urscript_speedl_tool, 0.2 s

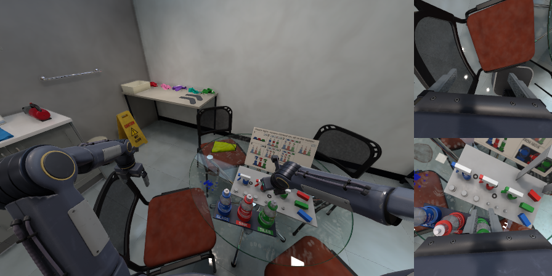R 293 557 396, 10 90 43, 99 -14 5, 22. L -355 577 437, 0 100 0, 99 0 -13, 110. Base. Camera 759, 0 57 82, 100 0 0

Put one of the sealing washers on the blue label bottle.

speedl(in_tool([0.138, -0.004, 0.159, 0.20, -0.37, -1.20]), a=5) # right
rq_move(180) # right
speedl(in_tool([0.000, 0.000, 0.000, 0.00, 0.00, 0.00]), a=5) # left
rq_move(0) # left
set_base([0.000, 0.000, 0.00])
